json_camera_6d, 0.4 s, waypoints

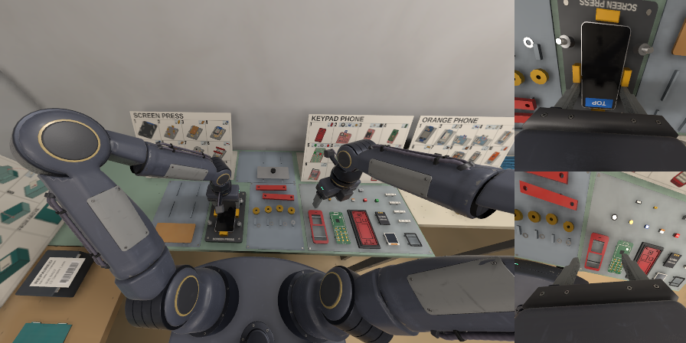R 240 99 587, 0 62 79, 95 -24 19, 79. L -122 137 695, 0 62 79, -100 -2 2, 76. Base. Camera 664, 0 -62 -79
{"right": {"position": [0.240, 0.099, 0.587], "rotation": [-0.310, -0.748, 0.587, 0.951, -0.244, 0.191], "gripper": 0.079}, "left": {"position": [-0.122, 0.137, 0.695], "rotation": [-0.027, 0.786, -0.618, -1.000, -0.021, 0.017], "gripper": 0.076}, "base": [0.000, 0.000, 0.000]}

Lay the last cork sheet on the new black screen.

{"right": {"position": [0.240, 0.099, 0.587], "rotation": [-0.310, -0.748, 0.587, 0.951, -0.245, 0.190], "gripper": 0.079}, "left": {"position": [-0.121, 0.133, 0.689], "rotation": [-0.027, 0.786, -0.618, -1.000, -0.021, 0.017], "gripper": 0.076}, "base": [0.000, 0.000, 0.000]}
